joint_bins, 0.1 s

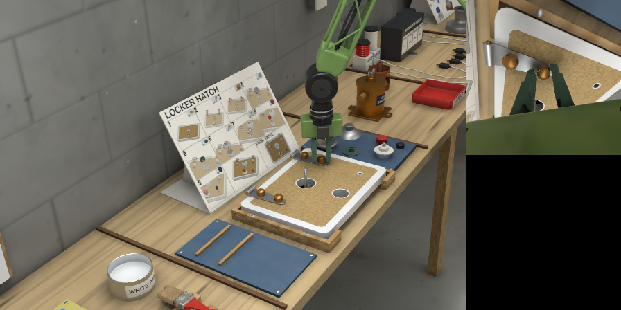R joints 13 36 122 1 22 -95, 701 -150 50, 0 1 -100, -99 15 0, 28. Torso joints 644. Base. Camera 1112 1419 979, -9 -87 -48, -99 14 -7

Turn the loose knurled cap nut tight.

128 128 128 127 127 108 44 128 128 128 128
